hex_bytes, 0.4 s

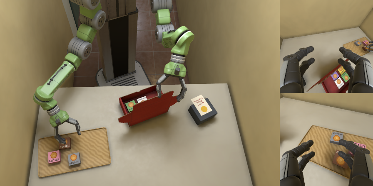R -298 1171 311, 45 66 -60, -83 7 -55, 67, tips 18 -42 147, 18 41 146, -18 42 146, -18 -42 147. L 172 899 424, -16 64 -75, -98 0 20, 68, tips 18 42 147, 18 -42 147, -18 -42 147, -18 42 147. Base. Camera 1288, 4 90 43, 100 -5 0

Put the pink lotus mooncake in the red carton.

87BC7185753681A9BB776800800800800800800800800800800800800802802804800800800752800800800800800800800800800800800800800800800
